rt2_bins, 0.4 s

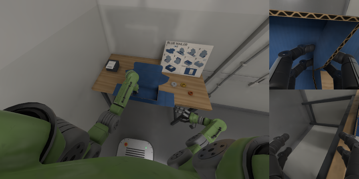R 415 -339 800, 40 72 -57, 28 49 82, 109, tips 18 -63 147, 18 62 147, -18 63 147, -18 -63 147. L 541 84 884, 17 0 -99, 3 100 0, 0, tips 18 9 140, 18 -4 140, -18 -4 141, -18 10 143. Base. Head 8 56. Camera 97 11 1582, 56 8 -83, 14 -99 0

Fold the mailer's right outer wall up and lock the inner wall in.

0 137 166 132 128 127 134 35 128 128 128 128 128 128 128 128 128 128 128 128 128 128 128 128 128 128 255 128 128 128 128 128 128 128 128 128 128 128 128 128 128 128 128 128
